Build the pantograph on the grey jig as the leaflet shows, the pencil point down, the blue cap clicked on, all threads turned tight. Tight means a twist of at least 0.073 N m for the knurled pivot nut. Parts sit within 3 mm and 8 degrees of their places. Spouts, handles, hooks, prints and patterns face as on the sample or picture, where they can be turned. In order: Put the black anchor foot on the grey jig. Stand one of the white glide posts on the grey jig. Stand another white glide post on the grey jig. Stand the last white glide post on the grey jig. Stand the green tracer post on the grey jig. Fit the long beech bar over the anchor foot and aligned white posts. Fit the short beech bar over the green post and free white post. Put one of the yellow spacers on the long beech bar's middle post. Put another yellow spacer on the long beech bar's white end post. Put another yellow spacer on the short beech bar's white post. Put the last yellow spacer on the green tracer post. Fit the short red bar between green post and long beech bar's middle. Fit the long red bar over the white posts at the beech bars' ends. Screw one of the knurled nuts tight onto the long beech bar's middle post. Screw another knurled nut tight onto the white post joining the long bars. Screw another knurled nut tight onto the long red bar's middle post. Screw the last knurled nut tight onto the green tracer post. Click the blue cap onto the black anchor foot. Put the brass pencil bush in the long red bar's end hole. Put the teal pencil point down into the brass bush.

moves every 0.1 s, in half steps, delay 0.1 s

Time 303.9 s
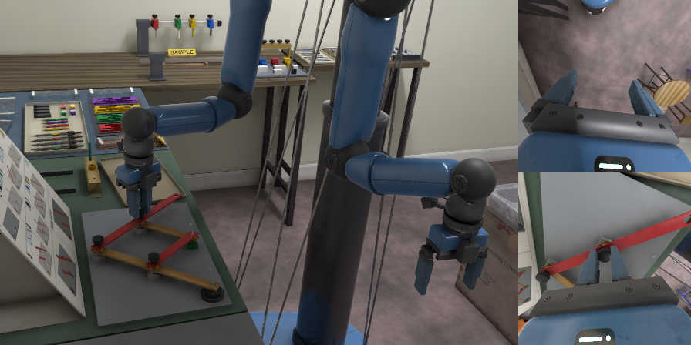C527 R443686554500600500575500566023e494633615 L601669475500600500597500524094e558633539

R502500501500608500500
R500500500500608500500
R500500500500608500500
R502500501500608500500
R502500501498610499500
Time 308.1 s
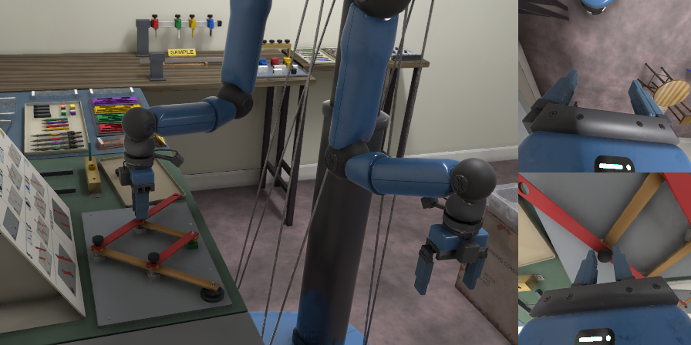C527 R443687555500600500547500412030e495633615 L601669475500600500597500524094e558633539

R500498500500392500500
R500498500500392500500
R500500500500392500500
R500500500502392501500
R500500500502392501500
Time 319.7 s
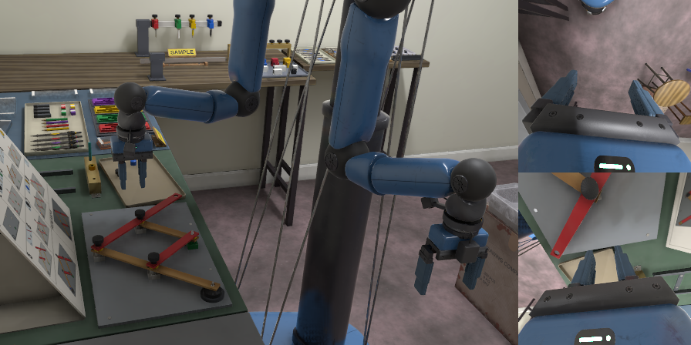C527 R434681578500600500406500465036e500633622 L601669475500600500597500524094e558633539

R486504537502464501500
R486506536502464501500
R486506536500464500500
R486504536500464500500
R486504536500462500500
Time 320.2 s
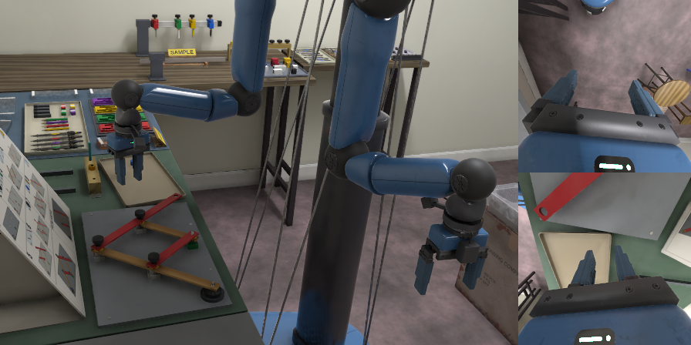C527 R430682588500600500425500434036e501633623 L601669475500600500597500524094e558633539

R486506537500462500500
R486506537502464501500
R486506536502464501500
R486504536500464500500
R486504536500464500500
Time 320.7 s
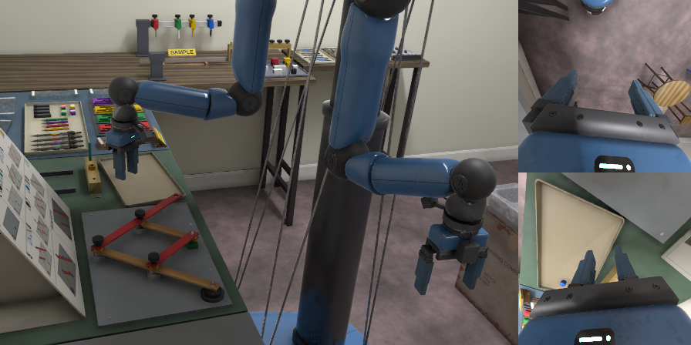C527 R426684598500600500453500412036e501633623 L601669475500600500597500524094e558633539

R486504536500464500500
R486504536500462500500
R486506536500462500500
R486506536502464501500
R486504537502464501500
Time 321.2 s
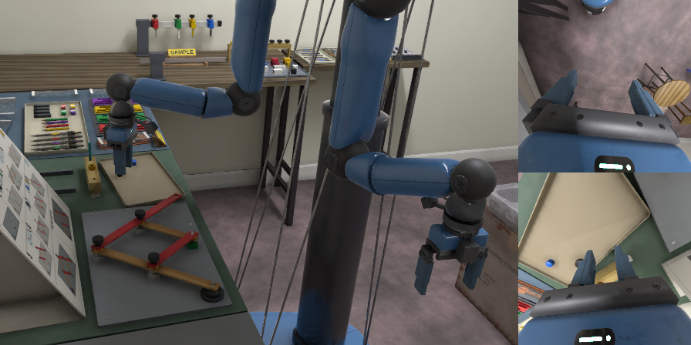C527 R422685609500600499487499401036e500633623 L601669475500600500597500524094e558633539

R486504537500464500500
R486504536500464500500
R486504536500462500500
R486506537500462500500
R486508537502466501500
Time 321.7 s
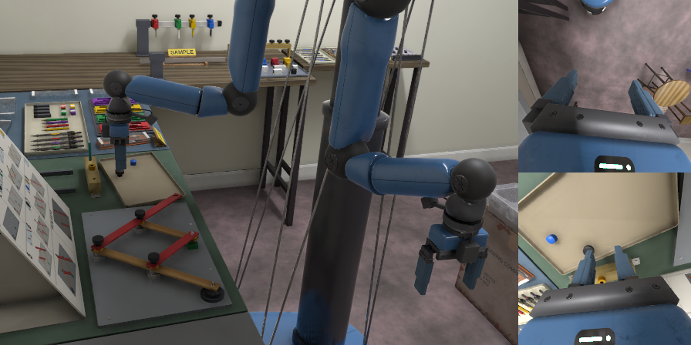C527 R418687619500600500522500402036e498633623 L601669475500600500597500524094e558633539

R487508534502468501500
R493508523500476500500
R496508511500484500500
R498506506
R499506504500498500500
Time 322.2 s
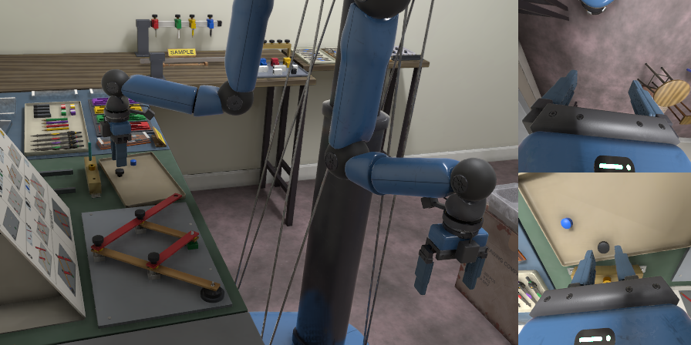C527 R416689626500600500547500412036e495633624 L601669475500600500597500524094e558633539

hold
hold
hold
R501506498
R503514499499500502500
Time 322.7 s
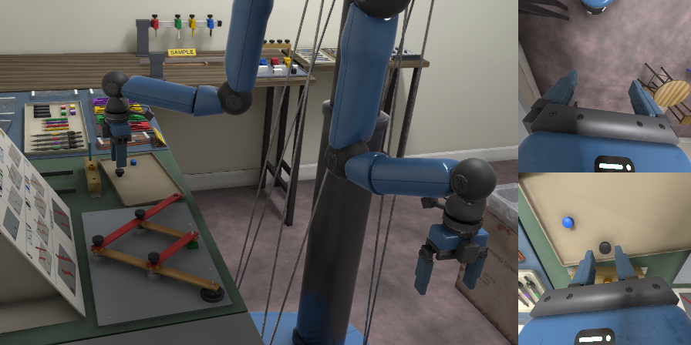C527 R415690627500600500548500412036e495633624 L601669475500600500597500524094e558633539

R502522501
R500528500
R500524500
R500516500
R500508500
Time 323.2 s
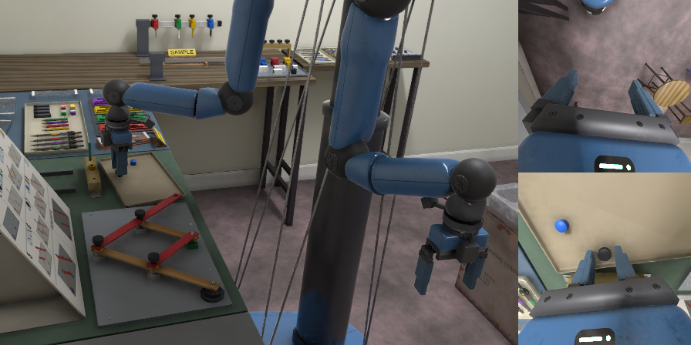C527 R416696627500600500548500412036e496633624 L601669475500600500597500524094e558633539

R500502500
hold
hold
R500500500500500500483
hold
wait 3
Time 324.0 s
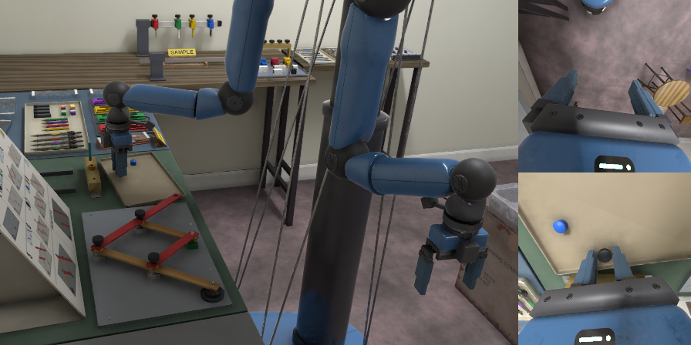C527 R416697627500600500548500412024e496633624 L601669475500600500597500524094e558633539

hold
R502494501500500500493
R503484497500500500504
R507478490500494500500
R511478485500484500500
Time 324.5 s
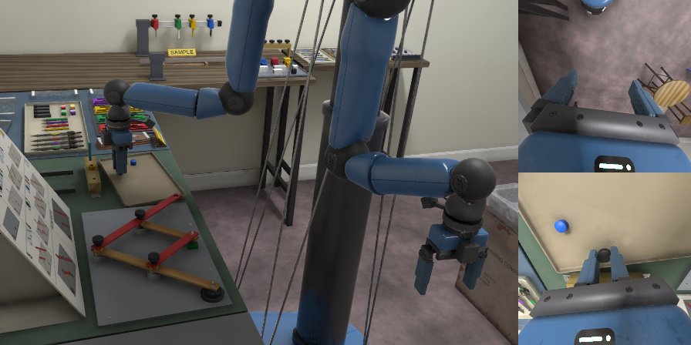C527 R416695626499600500548500412024e496633624 L601669475500600500597500524094e558633539

R519482474500474500500
R527484462500468500500
R532488458500464500500
R533490456500464500500
R533492456500464500500
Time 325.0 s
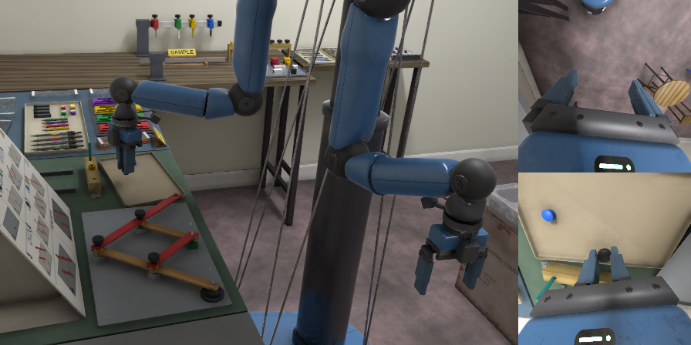C527 R423690617499600500571501429024e502633623 L601669475500600500597500524094e558633539

R532494458500464500500
R532494458498464499500
R532494458499464497500
R530492457500466500500
R532494458500466500500
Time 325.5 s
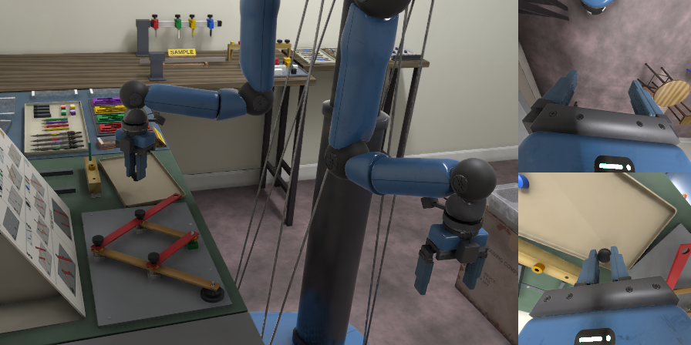C527 R432689605500600500591500458024e509633625 L601669475500600500597500524094e558633539

R532494458500464500500
R530492457498464499500
R530492457498464499500
R532494458500464500500
R532494458500466500500
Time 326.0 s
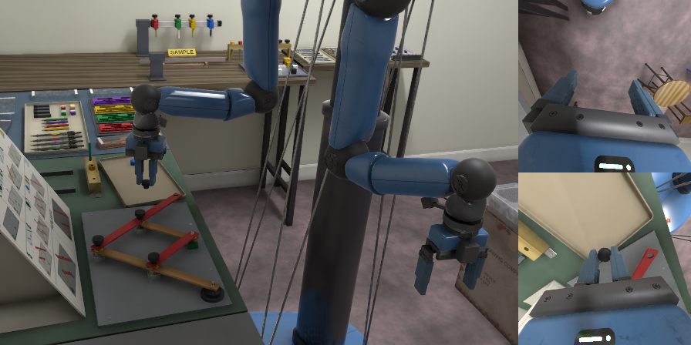C527 R441687593499600500600501492024e512632629 L601669475500600500597500524094e558633539

R530494457501466498500
R530494457499464497500
R532494458498464499500
R532494458500464500500
R532494458500464500500
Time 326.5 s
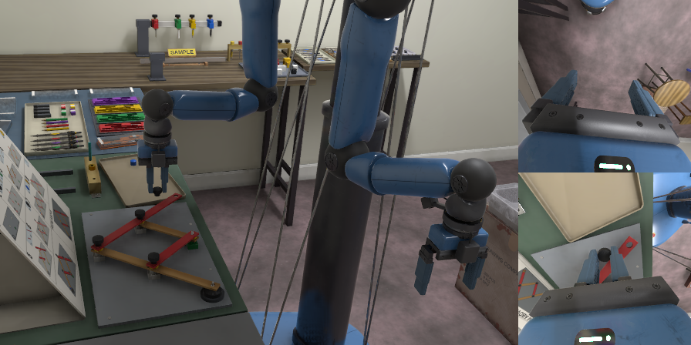C527 R450685581499600500597500526024e512632631 L601669475500600500597500524094e558633539

R530496457498466499500
R530496457498466499500
R530496457500464500500
R532496458500464500500
R532496458501464498500
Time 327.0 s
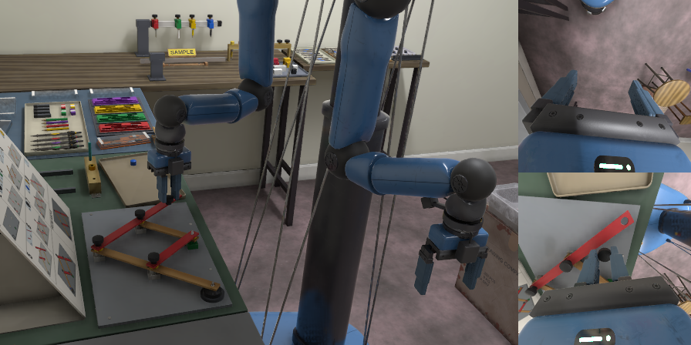C527 R459684569499600500582501558024e508633632 L601669475500600500597500524094e558633539

R532496458501464498500
R530494457498464499500
R530494457498464499500
R532496458500466500500
R532496458500466500500
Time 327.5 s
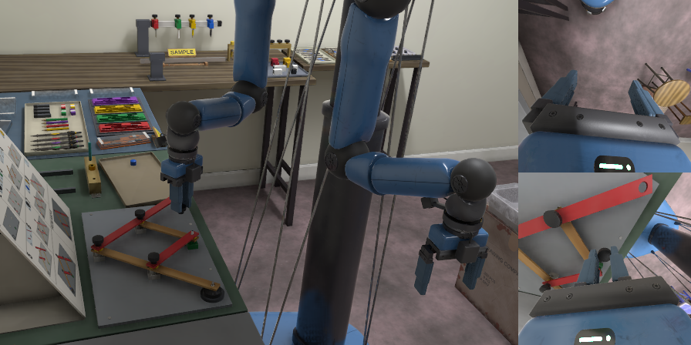C527 R468683557499600500557500582024e504633628 L601669475500600500597500524094e558633539

R533496456500464500500
R534496452501464498500
R534498454501466498500
R530500459498468499500
R522502469498472499500
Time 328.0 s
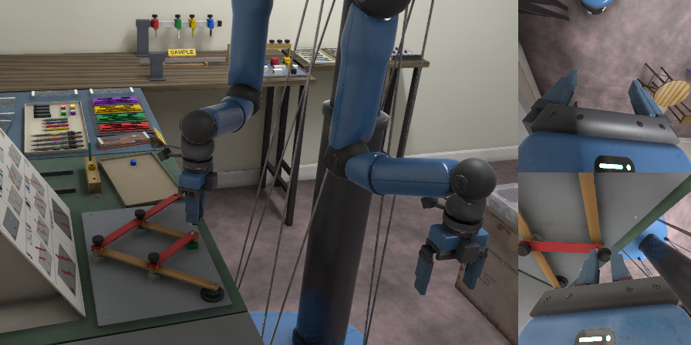C527 R477682544499600500526500596024e501633621 L601669475500600500597500524094e558633539

R514506483500480500500
R507506492500490500500
R503506497
R501504498
hold
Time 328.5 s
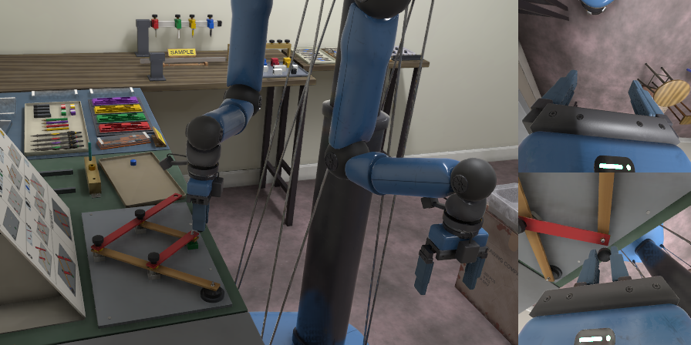C527 R480684541499600500514500599024e500633618 L601669475500600500597500524094e558633539

hold
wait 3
R491500501500498500500
R484500503
R482500503
R482502503
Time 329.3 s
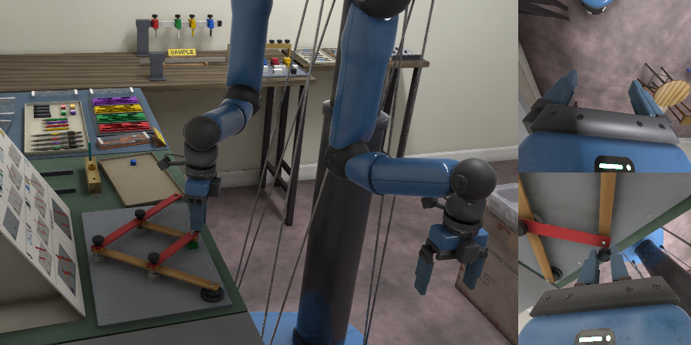C527 R478684541500600500513500599024e500633617 L601669475500600500597500524094e558633539

R489504503
R497506501
R500508500
R500510500
hold
